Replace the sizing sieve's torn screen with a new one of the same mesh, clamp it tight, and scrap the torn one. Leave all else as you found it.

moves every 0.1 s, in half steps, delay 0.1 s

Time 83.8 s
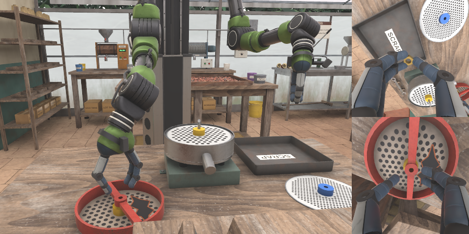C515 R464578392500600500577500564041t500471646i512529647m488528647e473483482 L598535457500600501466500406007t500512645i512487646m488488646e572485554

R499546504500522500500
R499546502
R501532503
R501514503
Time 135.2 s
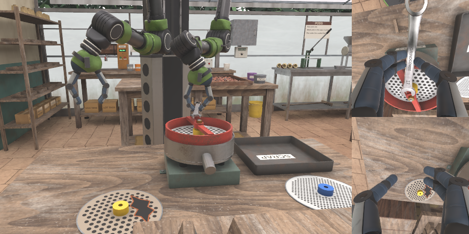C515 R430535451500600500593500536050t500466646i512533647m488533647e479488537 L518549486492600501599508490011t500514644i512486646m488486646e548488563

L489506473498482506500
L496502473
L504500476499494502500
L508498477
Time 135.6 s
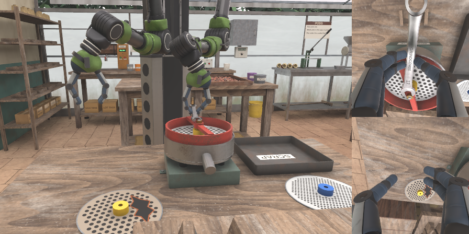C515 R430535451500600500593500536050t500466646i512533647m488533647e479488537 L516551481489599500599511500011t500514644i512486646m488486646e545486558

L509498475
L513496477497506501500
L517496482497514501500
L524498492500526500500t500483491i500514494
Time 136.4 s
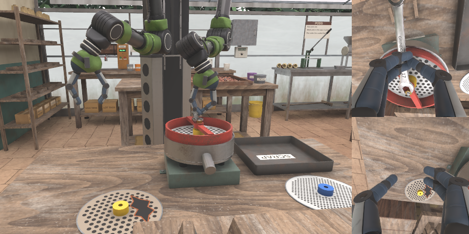C515 R430535451500600500593500536050t500466646i512533647m488533647e479488537 L522551477488599502597512480000t500505642i512494644m488494645e547486558

hold
Li500497501
Lt500503500i500498500m500497500
L497484505498498499500t500510500i500490500m500490500
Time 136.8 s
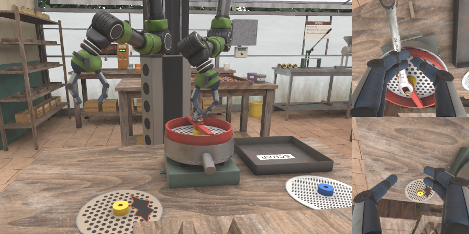C515 R430535451500600500593500536050t500466646i512533647m488533647e479488537 L523551477489599502597511477005t500512646i512489646m488489646e548486559

L493464510498494499500t500518500i500482500m500482500
L483454522493486496500
L469458537490476493500
L459470545485470490500
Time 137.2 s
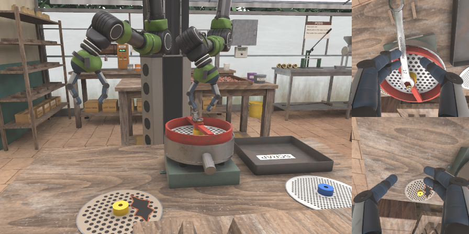C515 R430535451500600500593500536050t500466646i512533647m488533647e479488537 L522545479490600499598509481037t500528646i512474646m488474647e548487560

L456474545485470490500
L467482536488476492500
hold
hold
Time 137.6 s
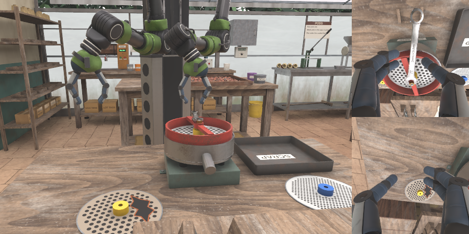C515 R430535451500600500593500536050t500466646i512533647m488533647e479488537 L515541485497599490600503497042t500530646i512471646m488471647e546488564

hold
hold
hold
L506516516498500499500t500498500i500501500m500502500
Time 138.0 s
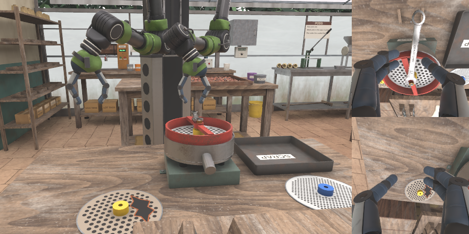C515 R430535451500600500593500536050t500466646i512533647m488533647e479488537 L515541486497599490600503498042t500530646i512471646m488471647e546488564

L511534527495500497500t500495500i500505500m500505500
L514550530496500495500t500495500
L512554522t500496500i500504500m500504500
L507552512498500499500t500495498i500503499m500504499
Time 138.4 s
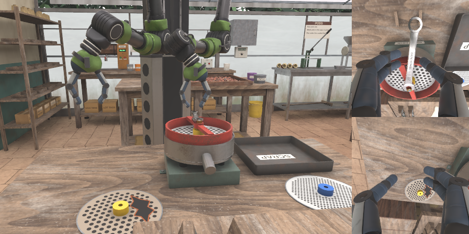C515 R430535451500600500593500536050t500466646i512533647m488533647e479488537 L517547489499599488600501498033t500526646i512475646m488475647e548488567

L503546507t500499500i500501500m500501500
L501530503
hold
L501504503
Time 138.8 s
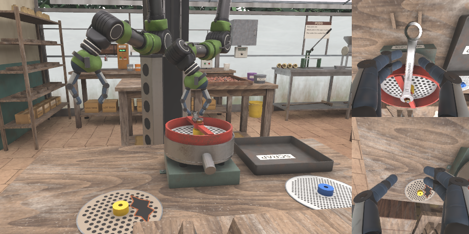C515 R430535451500600500593500536050t500466646i512533647m488533647e479488537 L517555490499599487600501498030t500524645i512477646m488477646e548489568

L501500503
hold
Lt500496500i500503500m500504500
L502502501t500488500i500511500m500512500
L502504501i500511500
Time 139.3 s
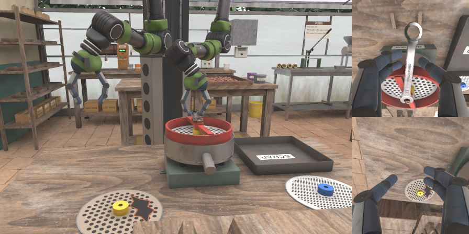C515 R430535451500600500593500536050t500466646i512533647m488533647e479488537 L517555490499599487600501498026t500522646i512478646m488479647e548489568

Lt500497499i500502500m500502500
Lt500490495i500507497m500508496
Lt500480490i500514494m500515493
L501500503t500476487i500518492m500520491
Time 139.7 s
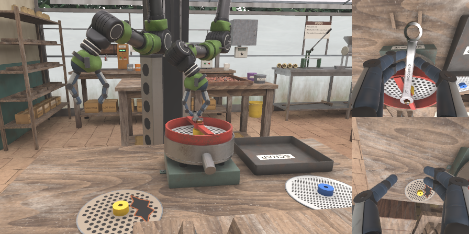C515 R430535451500600500593500536050t500466646i512533647m488533647e479488537 L517556490499599487600501498012t500514644i512485646m488485646e548489568

Li500518492m500520491
Li500519492m500521491
Lt500478489
hold
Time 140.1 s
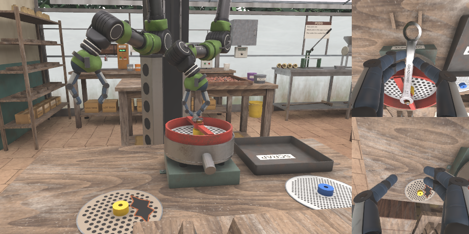C515 R430535451500600500593500536050t500466646i512533647m488533647e479488537 L517556490499599487600501498011t500513643i512485646m488485646e548489568

L501498506
L500496507
L504496508502504501500
L510496507502508504500
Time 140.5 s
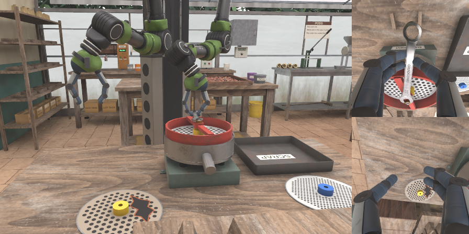C515 R430535451500600500593500536050t500466646i512533647m488533647e479488537 L517555490499599487600501498011t500513643i512485646m488485646e548489568

L517496504504514508500
L519494503504516508500
L519496503504514508500
L515496503504512505500
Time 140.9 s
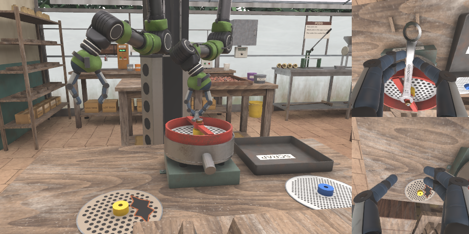C515 R430535451500600500593500536050t500466646i512533647m488533647e479488537 L520555490494599490599505490011t500513643i512485646m488485646e550489570

L511498502
L503498502502504501500
L501498503
L501498503
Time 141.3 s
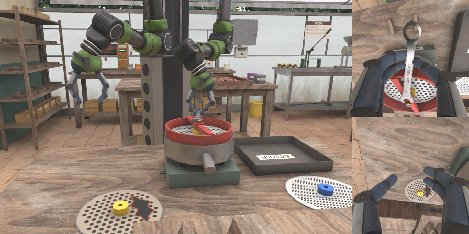C515 R430535451500600500593500536050t500466646i512533647m488533647e479488537 L521555491492599493599507486011t500513643i512485646m488485646e552489571

hold
hold
Lt500479490i500520491m500522490
hold
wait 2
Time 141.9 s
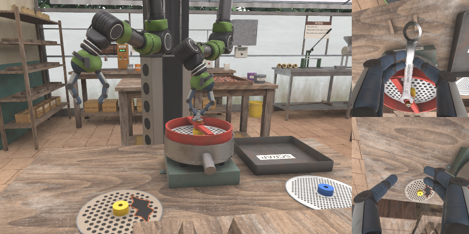C515 R430535451500600500593500536050t500466646i512533647m488533647e479488537 L521555491492599493599507486011t500513644i512485646m488485646e552489571

L499496502501498503500
L499494502501496506500
L499494497
L503496492
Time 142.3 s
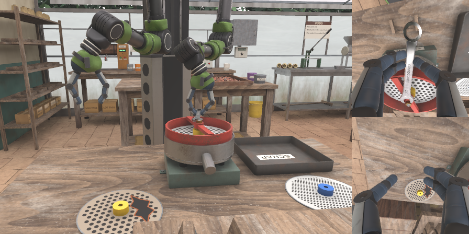C515 R430535451500600500593500536050t500466646i512533647m488533647e479488537 L521554490490599493599509487011t500513644i512485646m488485646e552489571

L503498488
L504498483
L503496478500500500500
L502496475
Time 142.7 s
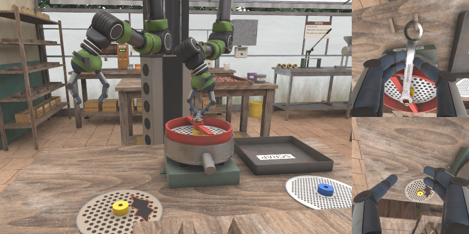C515 R430535451500600500593500536050t500466646i512533647m488533647e479488537 L522554489490599494599509488011t500513644i512486646m488485646e551489570

L500496474
hold
L500496486
hold
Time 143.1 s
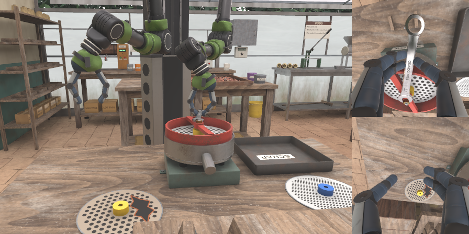C515 R430535451500600499593500536050t500466646i512533647m488533647e479488537 L522554487490599495599509487011t500513644i512486646m488485646e550489568

hold
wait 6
L498496499
L498496506500498500500
L497494508504496501500
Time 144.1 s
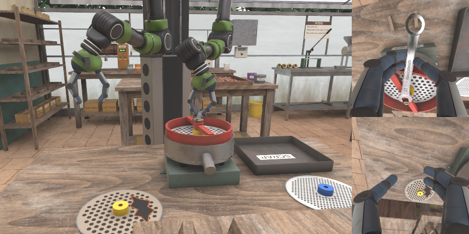C515 R430535451500600500593500536050t500466646i512533647m488533647e479488537 L522554487490599494599509487011t500513644i512486646m488485646e551489568

L493490507508492498500
L480490506510484499500
L469490504508474498500
L461492501506468499500
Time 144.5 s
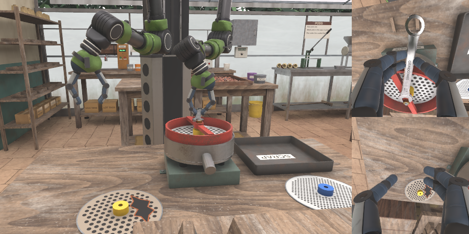C515 R430535451500600500593500536050t500466646i512533647m488533647e479488537 L520553488491600498599509492011t500513644i512486646m488485646e550488566

L461494501503468499500
L473496501500478500500
L487498501500488500500
hold
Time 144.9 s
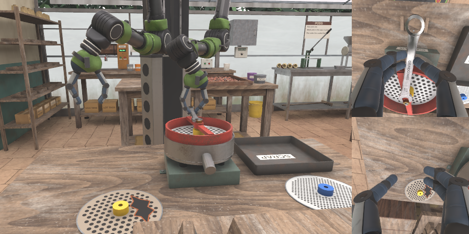C515 R430535451500600500593500536050t500466646i512533647m488533647e479488537 L514552488492600498599508509011t500513644i512486646m488485646e545487561

hold
hold
hold
Lt500479490m500523489
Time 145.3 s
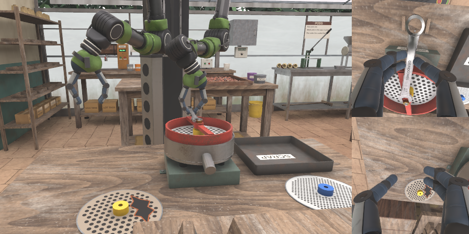C515 R430535451500600500593500536050t500466646i512533647m488533647e479488537 L514552488492600498599508511011t500513644i512486645m488485646e545487561

hold
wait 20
Lt500480491m500523488
hold
hold
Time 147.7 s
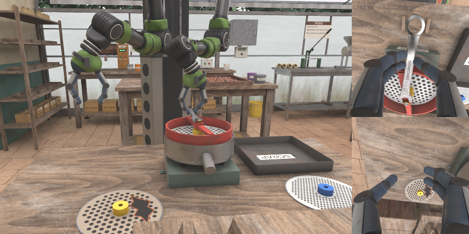C515 R430535451500600500593500536050t500466646i512533647m488533647e479488537 L514552488492600498599508511011t500514644i512486645m488485646e545487560

hold
hold
L500498500
L501498498
L503498495
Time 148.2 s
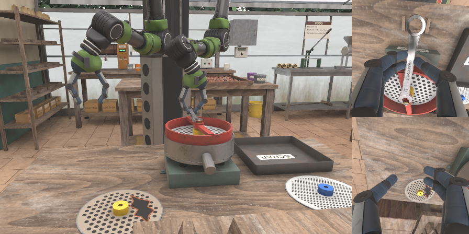C515 R430535451500600500593500536050t500466646i512533647m488533647e479488537 L514552488492600498599508511011t500514645i512487645m488486646e545487560

L503498495
hold
hold
hold
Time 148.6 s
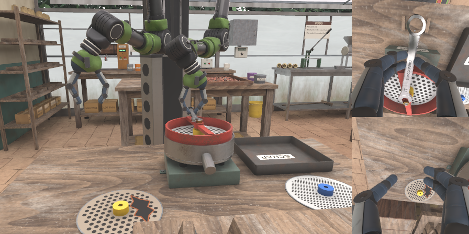C515 R430535451500600500593500536050t500466646i512533647m488533647e479488537 L514553487492600499599508511011t500514645i512487645m488486646e545486560

L500498500
L499498504
hold
hold
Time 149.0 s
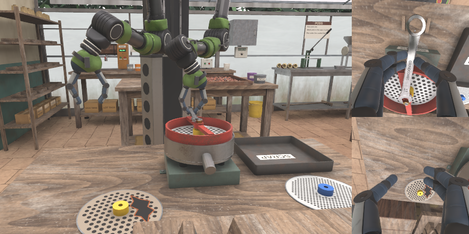C515 R430535451500600500593500536050t500466646i512533647m488533647e479488537 L514552488492600498599508511011t500514645i512487645m488486646e545486560

L503498502
L503498499
hold
L499498497
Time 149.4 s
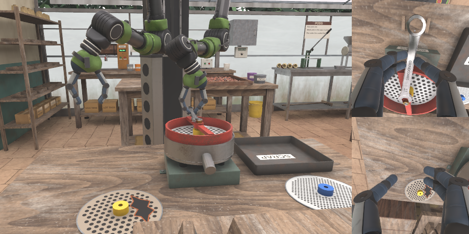C515 R430535451500600500593500536050t500466646i512533647m488533647e479488537 L514553487492600499599508511011t500514645i512487645m488486646e545487560

hold
L501498496
hold
L502498494
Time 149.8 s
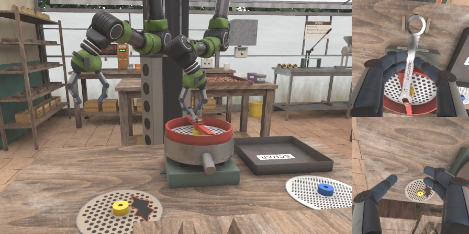C515 R430535451500600500593500536050t500466646i512533647m488533647e479488537 L514553487492600499599508511011t500514645i512487645m488486646e545486560

hold
hold
hold
L499496497
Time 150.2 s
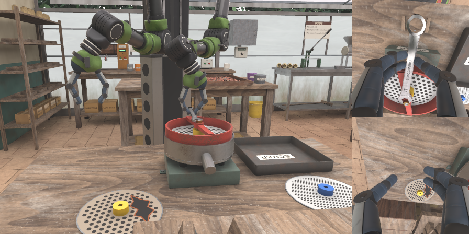C515 R430535451500600500593500536050t500466646i512533647m488533647e479488537 L514553487492600499599508511011t500514645i512487645m488486646e545486560

L497496501
L496498502
L496498502
hold
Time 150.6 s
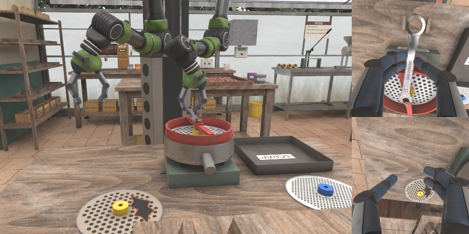C515 R430535451500600500593500536050t500466646i512533647m488533647e479488537 L513553487492600498599508511011t500514645i512487645m488486645e545486560

hold
hold
L494498501499494502500
L488498500499490502500
L484498499500486500500
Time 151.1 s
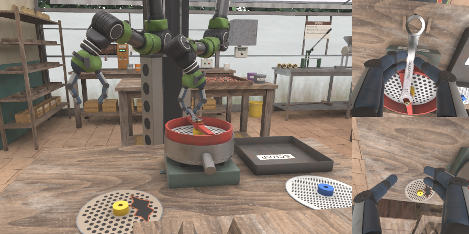C515 R430535451500600500593500536050t500466646i512533647m488533647e479488537 L513552487492600498599509512011t500514645i512487645m488486645e544486560

L483498496500484500500
L485498497500484500500
L488498497500486500500
L493498496
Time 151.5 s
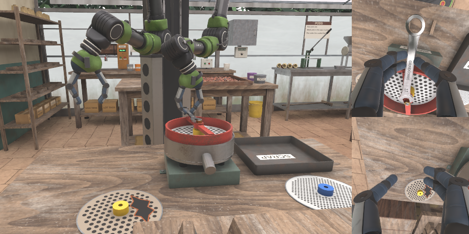C515 R430535451500600500593500536050t500466646i512533647m488533647e479488537 L510553487492600498598508520011t500514645i512487645m488486645e543485557

hold
L504500498
L504498498
hold
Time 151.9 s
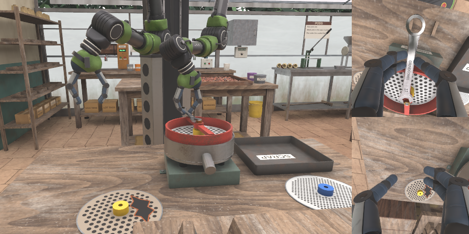C515 R430535451500600500593500536050t500466646i512533647m488533647e479488537 L509553486492600498597508524011t500514645i512487645m488486645e542485556

hold
L507498500499502502500
L511498502499506502500
L520498506497512501500
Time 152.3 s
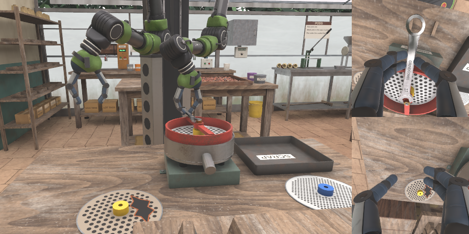C515 R430535451500600500593500536050t500466646i512533647m488533647e479488537 L509552486492600498597509523011t500514645i512487645m488486645e542485556

L529500507498520499500
L536500507500528500500
L542500506500532500500
L543498504500534500500
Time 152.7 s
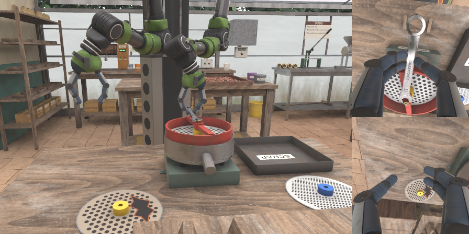C515 R430535451500600500593500536050t500466646i512533647m488533647e479488537 L514553487491600499599509511011t500514645i512487645m488486645e544486559

L543498504498532499500
L529498503498522499500
hold
Lt500478490i500517492m500522490
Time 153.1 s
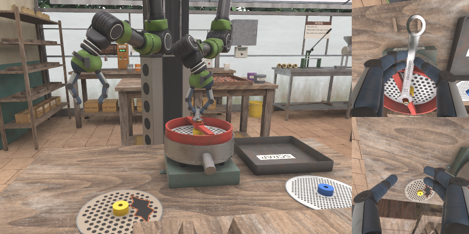C515 R430535451500600500593500536050t500466646i512533647m488533647e479488537 L520552487491600500599509494011t500514645i512487645m488486645e548488564

hold
L501498503500500500500
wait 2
L501498506
L502496508500502500500
L512492508499510494500
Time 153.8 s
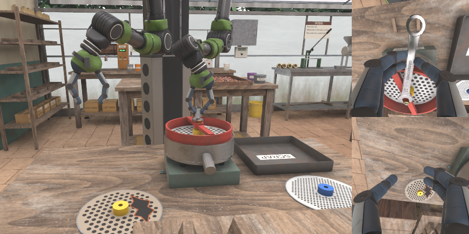C515 R430535451500600500593500536050t500466646i512533647m488533647e479488537 L520552487491600500599509493011t500514645i512487645m488486646e549488564

L526488505499520490500
L538486501499528490500
L545486496500536493500
L552490491499540497500
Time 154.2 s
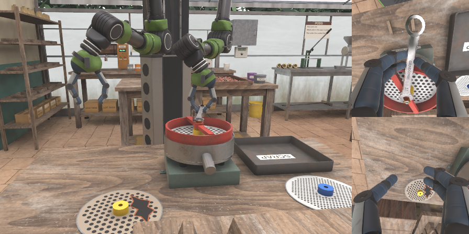C515 R430535451500600500593500536050t500466646i512533647m488533647e479488537 L523551488496600500599504483011t500514645i512487645m488486646e550489566

L556492487498544499500
L556496484498544499500
L552496479498544499500
L545498475498542499500
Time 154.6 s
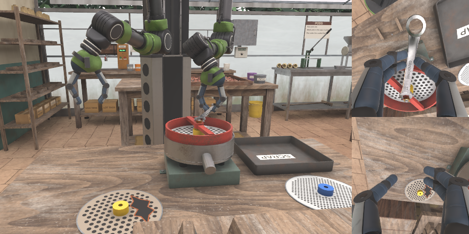C515 R430535451500600500593500536050t500466646i512533647m488533647e479488537 L532550485497600501591503459011t500514645i512487645m488486646e553490571

L535498473497536501500
L522498481497524501500
L511498490
hold
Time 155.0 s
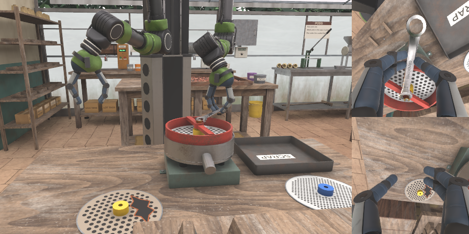C515 R430535451500600500593500536050t500466646i512533647m488533647e479488537 L539550481497600502580503440011t500515645i512487645m488486646e555490572

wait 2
L499498502
L498498499
L498498496
L498498496
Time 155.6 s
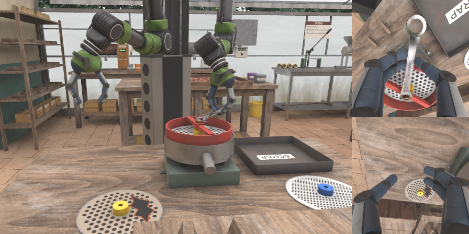C515 R430535451500600500593500536050t500466646i512533647m488533647e479488537 L539550480497600501579503439011t500515645i512487645m488486646e555490572

hold
hold
L499498502
hold
hold
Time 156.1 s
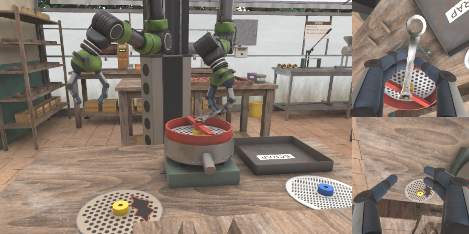C515 R430535451500600500593500536050t500466646i512533647m488533647e479488537 L539550479497600501579503439011t500515645i512487645m488486646e555490571

L498498496
L496498492
L493498488
L493498488
L496498492
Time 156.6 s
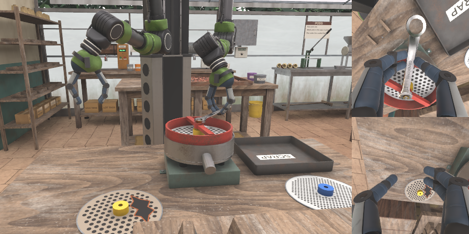C515 R430535451500600500593500536050t500466646i512533647m488533647e479488537 L538550478497600501579503439011t500515645i512487645m488486646e554489569

hold
hold
hold
L505498496500506500500
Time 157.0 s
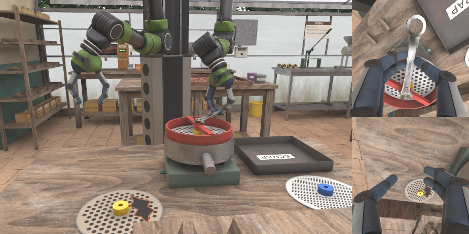C515 R430535451500600500593500536050t500466646i512533647m488533647e479488537 L538550477497600501579503439011t500515645i512487645m488486646e554489568

L513498492500514500500
L520498484500524500500
L524498478499530502500
L528498473499536502500
